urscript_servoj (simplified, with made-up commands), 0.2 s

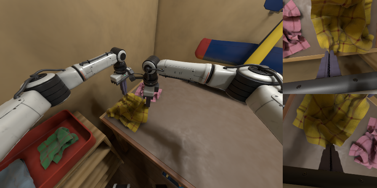R joints 87 14 -93 77 -93 85 -18, 510 -40 860, 1 0 -100, 99 -16 1, 2. L joints 81 10 -79 47 77 -91 -87, 611 115 859, 1 0 -100, -83 55 0, 3. Torso joints 335. Base. Head 0 45. Camera 152 0 1307, 71 0 -71, 0 -100 0
right: servoj([1.5153, 0.2485, -1.6220, 1.3476, -1.6158, 1.4906, -0.3088])
right: rq_move(250)
left: servoj([1.4205, 0.1752, -1.3842, 0.8237, 1.3455, -1.5827, -1.5239])
left: rq_move(250)
set_torso([0.335])
set_base([0.000, 0.000, 0.0000])
set_head([0.0023, 0.7857])

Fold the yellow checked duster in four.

right: servoj([1.5731, 0.3107, -1.5864, 1.4247, -1.5702, 1.5520, -0.2710])
right: rq_move(249)
left: servoj([1.4602, 0.2285, -1.3491, 0.9537, 1.3662, -1.6705, -1.4000])
left: rq_move(246)
set_head([0.0048, 0.7855])
